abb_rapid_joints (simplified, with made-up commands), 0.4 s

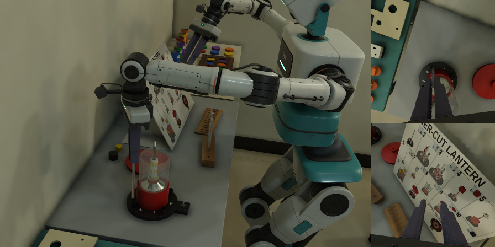R joints 113 70 -94 121 -83 69 16, 470 -221 241, 43 32 -85, 60 -80 0, 30. L joints 108 38 -111 48 -73 92 28, 595 394 185, 0 -1 -100, 34 -94 1, 6. Torso joints 289. Base. Camera 475 1348 819, -1 -88 -48, -100 -3 7
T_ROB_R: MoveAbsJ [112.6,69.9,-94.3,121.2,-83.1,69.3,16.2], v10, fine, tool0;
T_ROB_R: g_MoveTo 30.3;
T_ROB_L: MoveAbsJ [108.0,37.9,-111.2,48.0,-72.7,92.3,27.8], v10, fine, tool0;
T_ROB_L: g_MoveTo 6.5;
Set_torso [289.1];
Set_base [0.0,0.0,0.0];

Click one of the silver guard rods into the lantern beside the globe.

T_ROB_R: MoveAbsJ [112.7,69.9,-94.3,121.2,-83.1,69.4,16.2], v10, fine, tool0;
T_ROB_L: MoveAbsJ [108.0,38.3,-111.2,48.0,-72.9,92.4,27.3], v20, fine, tool0;
T_ROB_L: g_MoveTo 0.4;
